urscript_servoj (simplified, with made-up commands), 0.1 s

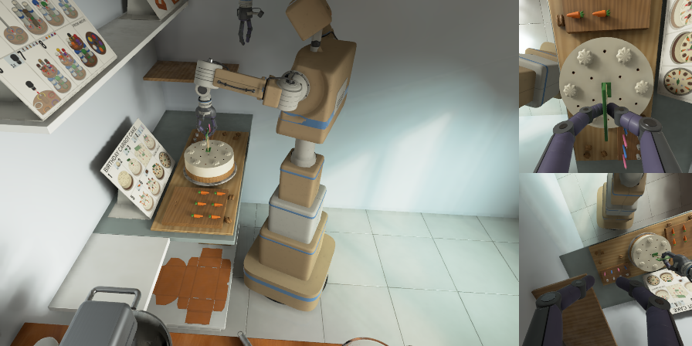R joints 158 -10 -146 68 -56 85 69, 387 -122 1428, 0 0 -100, 0 100 0, 29, tips 0 -23 146, 0 22 147. L joints 101 16 -114 84 -70 12 -2, 434 190 1074, 0 0 -100, 94 35 0, 0, tips 0 8 145, 0 -7 146. Torso joints 685. Base. Camera -315 1305 1893, 31 -72 -62, -91 -41 3
right: servoj([2.7524, -0.1810, -2.5465, 1.1941, -0.9746, 1.4766, 1.2125])
right: rq_move(196)
right: set_thumb([0.000, -0.023, 0.146])
right: set_index([0.000, 0.022, 0.147])
left: servoj([1.7579, 0.2854, -1.9923, 1.4585, -1.2249, 0.2133, -0.0355])
left: rq_move(255)
left: set_thumb([0.000, 0.008, 0.145])
left: set_index([0.000, -0.007, 0.146])
set_torso([0.685])
set_base([0.000, 0.000, 0.0000])

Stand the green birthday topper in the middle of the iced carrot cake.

right: set_index([0.000, 0.023, 0.147])
left: servoj([1.7515, 0.2772, -1.9936, 1.4491, -1.2217, 0.2113, -0.0356])
left: rq_move(254)
left: set_thumb([0.000, -0.004, 0.139])
left: set_index([0.000, 0.010, 0.137])
set_base([0.000, 0.000, 0.0001])
